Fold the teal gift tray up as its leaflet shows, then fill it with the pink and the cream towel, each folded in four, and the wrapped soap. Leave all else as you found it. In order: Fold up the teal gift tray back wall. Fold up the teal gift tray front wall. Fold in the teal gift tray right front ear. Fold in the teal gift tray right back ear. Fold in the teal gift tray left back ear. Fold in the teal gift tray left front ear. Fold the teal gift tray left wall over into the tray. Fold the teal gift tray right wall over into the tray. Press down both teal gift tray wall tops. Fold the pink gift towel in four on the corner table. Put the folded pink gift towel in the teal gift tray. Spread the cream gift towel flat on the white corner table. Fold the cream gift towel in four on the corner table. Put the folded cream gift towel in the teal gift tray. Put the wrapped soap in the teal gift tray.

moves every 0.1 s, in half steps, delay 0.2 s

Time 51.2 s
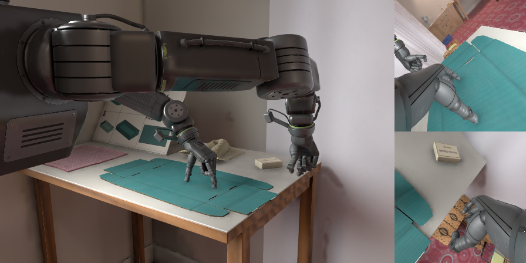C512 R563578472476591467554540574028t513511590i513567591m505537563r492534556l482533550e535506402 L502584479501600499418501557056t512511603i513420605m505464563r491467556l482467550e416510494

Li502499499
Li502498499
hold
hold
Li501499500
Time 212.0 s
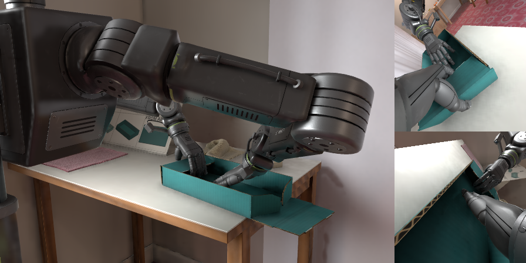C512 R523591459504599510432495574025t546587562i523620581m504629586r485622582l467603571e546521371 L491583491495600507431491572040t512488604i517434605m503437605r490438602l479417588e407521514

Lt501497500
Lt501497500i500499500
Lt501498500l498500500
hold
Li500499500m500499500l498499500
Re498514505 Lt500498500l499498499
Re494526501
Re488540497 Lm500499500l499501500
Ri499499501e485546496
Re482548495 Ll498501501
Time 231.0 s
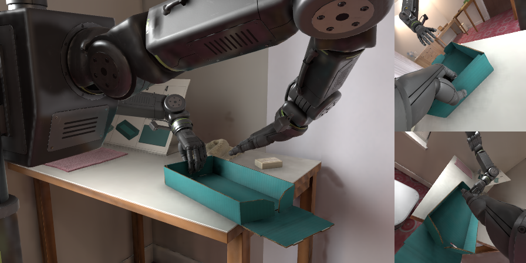C512 R532561429495600506438492578025t546587562i522621582m503628586r486622582l467603571e536482347 L493580494506599489452513587003t514465602i517449604m503450604r490450601l478451591e409528512

L496498500
hold
hold
Lt501475486
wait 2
L497498499503500501500
L497498499505500502500
L497500499509500505500
L499502498512500508500
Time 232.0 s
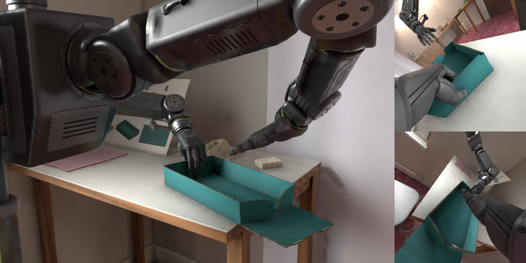C512 R532561429495600506438492578025t546587562i522621582m503628586r486622582l467603571e536482347 L493580494506599489452512587003t514465602i517449604m504450604r489451601l477450591e409528512

L498502496515500509500
L498502496517500510500
L498502496517500510500
L498502496517500510500e518474501
L498502496517500510500
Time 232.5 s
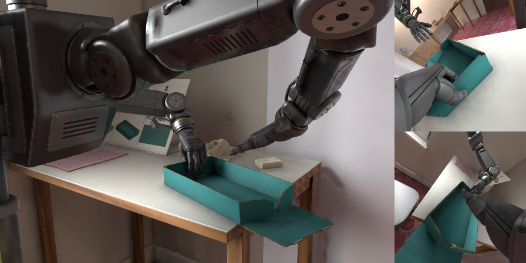C512 R532561429495600506438492578025t546587562i522621582m503628586r486622582l467603571e536482347 L493580494501600497452503588003t514466602i517449604m504450604r490451601l477450591e411525512

L499504498517500508500
L499504498514500507500
L499506498511500506500
Lt501473486i500521490m500508496r501502499
hold
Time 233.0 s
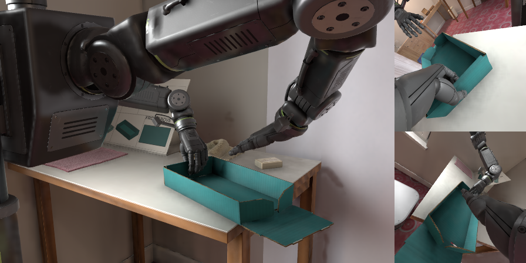C512 R532561429495600506438492578025t546587562i522621582m503628586r486622582l467603571e536483347 L493581494495599509452490587003t514466602i517450604m504451604r490452600l477450591e414521512

hold
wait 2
Rt503499501i500499501
Rt516484509i499492508m500495505r500498502
Rt518460525i497483515m500483514r501491509l501497503
Rt499437536i496476518m500472517r502485513l504494507
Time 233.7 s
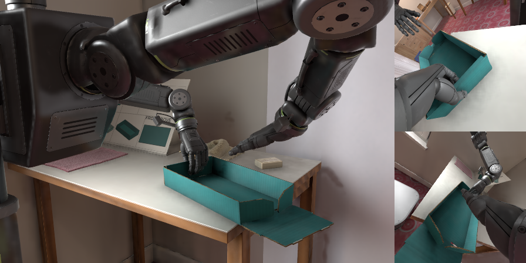C512 R532561429495600506438492578025t547587563i522620582m503628586r486622582l467603571e536483347 L493581494493599512452486587003t513467603i516451604m504451603r490453600l477450591e415520512

Rt463425533i497477514m500472513r503480514l507489511
Rt451440517m500481506r503478511l508488510 Lt500472484m500507497
Rt465464503m500489502r502484507l505492507
Rt486484497l503496503
Rt492494498l501498502
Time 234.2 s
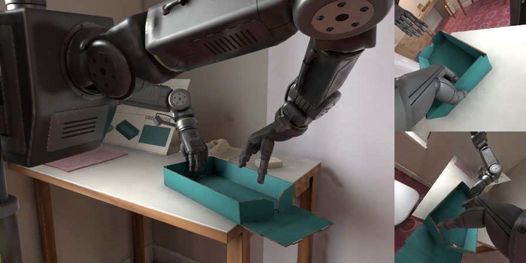C512 R532561429495600506438492578076t532505606i518591603m503595605r489599599l474593582e536483347 L493581494493599512452486587003t513467603i516451604m503451603r490453600l477450591e415520512

R499500498t495498499
R502500495503500501500
R508500488503502501500
R513500481505506502500
R522500471505508502500
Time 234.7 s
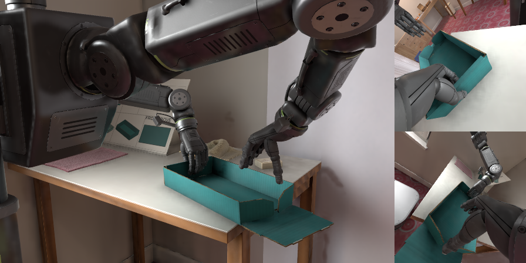C512 R532561429495600506438492578081t513490603i518589604m503590605r490590602l476588586e536483347 L493581494493599512452486587003t513467603i516450604m503451603r490452600l477450591e415520512

R529502461506512504500
R536504453508514503500
R540508447509516505500
R543510444511518504500
R543514444511518506500
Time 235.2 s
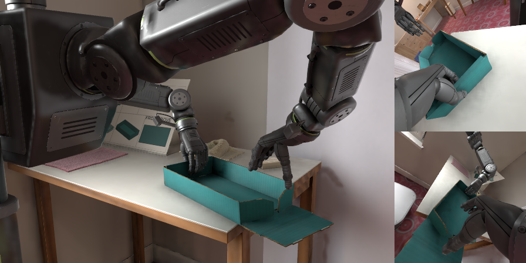C512 R537561423493599511442487581081t513489603i518589604m503590605r490590602l476588586e533480344 L493581494493599512452486587003t513467603i516450604m503451603r490452600l477450591e415520512

R541516445511518506500
R538520448509518505500
R536522449509520505500 Lt500473485m501506498
R534524452509520505500
R531524456511520506500
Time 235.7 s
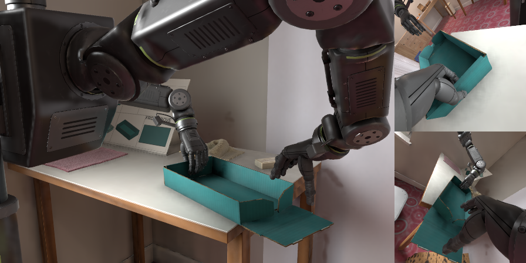C512 R545563413491598519452479585081t513489603i518589604m503590605r490590602l476588586e529480338 L493581494493599512452486587003t513467603i516450604m503451603r490452600l477450591e415520512

R527526457511518506500
R526528460511518506500
R523530463511518504500
R520534467511518504500
R519538468513516505500
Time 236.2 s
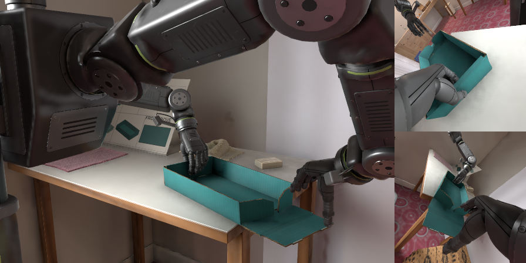C512 R551568404490596528465471589081t513489603i518589604m503590605r490590602l476588586e527484335 L493581494493599512452486587003t513467603i516450604m504451604r490452600l477450591e415520512

R517544469518514505500
R515552469519510504500
R514560472519510504500
R510564478519510504500
R506566484517508503500
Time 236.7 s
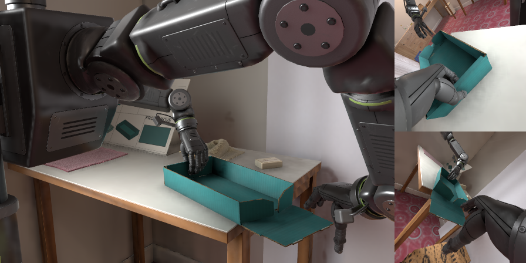C512 R556576398490592538476461589081t513489603i518589604m503590605r490590602l476588586e529490335 L493581494493599512452486587003t513467603i516450604m504451604r490452600l477450591e415520512

R502564490512506503500
R500562496509504500500
R499556498507502501500
R497550499
R498542501504500500500
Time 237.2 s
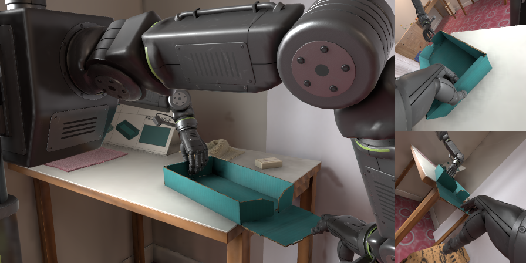C512 R558590394490586550483449584081t513489603i518589604m503590605r490590602l476588586e534501340 L493581494493599512452486587003t513467603i516450604m504451604r490452600l477450591e415520512

R498532501
R500522500
R500512500502500499500
hold
Lr500502499
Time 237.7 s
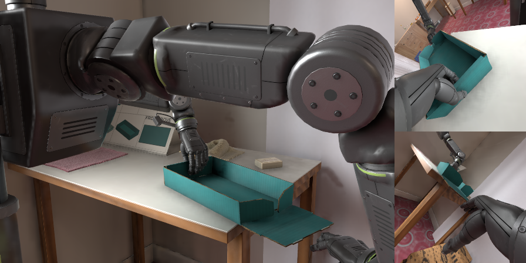C512 R558598394489584553483446582081t513489603i518589604m503590605r490590602l476588586e538508346 L493581494493599512452486587003t513467603i516450604m504451604r490452600l477450591e415520512

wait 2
R496500502
R495500502
R492500508 L496508502
R491500510
R489500514
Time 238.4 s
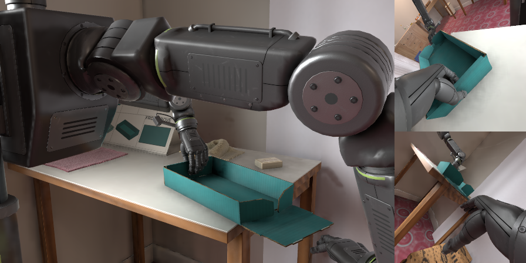C512 R558599395489584553483446582081t513489603i518589604m503590605r490590602l476588586e538509347 L493581494493599512452486587003t513467603i516450604m504451604r490453600l477450591e415520512

R487500515
R489500514
R491498510
R494492507
R495482504500498500500
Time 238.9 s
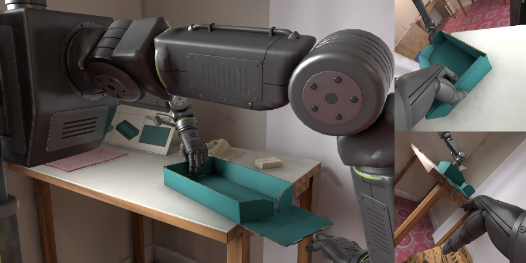C512 R556599397489584553483446582081t513489603i518589604m503590605r490590602l476588586e538508346 L493581494493599512452487587003t513467603i516450604m504451604r490453600l477450591e414520512

R499472503500496500500
R499466503
R499462503500496500500
R498462505500494500500
R497460508500494500500
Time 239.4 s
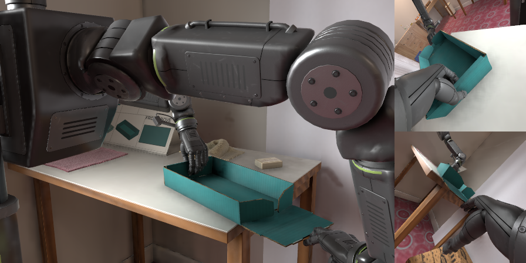C512 R555597398489584553482446582081t513489603i518589604m503590605r490590602l476588586e537506345 L493581494493599512452487587003t513467603i516450604m504451604r490453600l477450591e414520512

R496462511500492500500
R493462514500492500500e487484480
R493462514500490500500
R492464517500490500500
R491464519500488500500i500502499m501503499 L498508501
